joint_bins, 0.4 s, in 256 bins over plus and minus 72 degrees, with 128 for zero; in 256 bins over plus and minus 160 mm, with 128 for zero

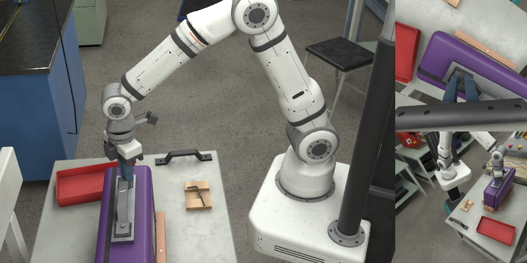R joints -30 21 109 0 50 -32, 479 245 977, 0 0 -100, -88 47 0, 13. Torso joints 479. Base. Camera -68 1035 1793, 32 -74 -59, -92 -39 -2

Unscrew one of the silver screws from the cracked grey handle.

127 128 128 127 128 173 0 128 128 128 128
